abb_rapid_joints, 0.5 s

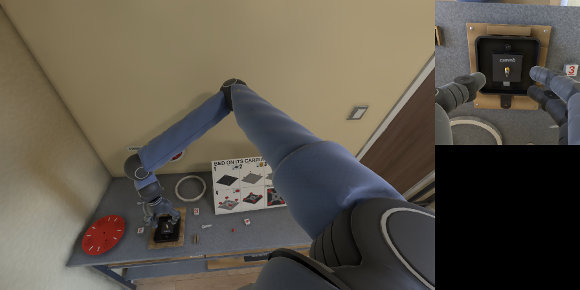R joints 90 20 -113 119 -70 -11 124, 556 0 96, 0 0 -100, 44 90 0, 60, tips 0 -42 177, 15 40 178, -15 41 178. Torso joints 795. Base. Camera 132 -46 841, 67 -38 -63, -49 -87 0
MoveAbsJ [89.9,19.8,-112.7,119.2,-70.2,-11.2,123.9], vmax, fine, tool0;
g_MoveTo 60.2;
Set_thumb [0.0,-42.3,176.7];
Set_index [15.2,40.3,178.4];
Set_middle [-15.2,40.5,178.3];
Set_torso [794.7];
Set_base [0.0,0.0,0.0];

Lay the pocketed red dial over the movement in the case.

g_MoveTo 152.3;
Set_thumb [0.0,-105.1,167.4];
Set_index [15.2,103.3,169.8];
Set_middle [-15.2,103.5,169.7];
